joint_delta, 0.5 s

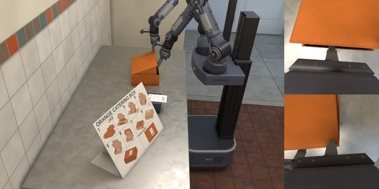R joints -21 38 -5 98 -21 52 30, 469 -99 166, 0 0 -100, 1 -100 0, 0. L joints -51 46 -26 117 -33 16 61, 433 31 114, 34 0 -94, 0 -100 0, 0. Torso joints 556. Base. Camera 592 1837 1046, -2 -83 -55, -100 1 2

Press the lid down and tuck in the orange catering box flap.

R502520492534490447514500 L454466483538502508517501 B500500500
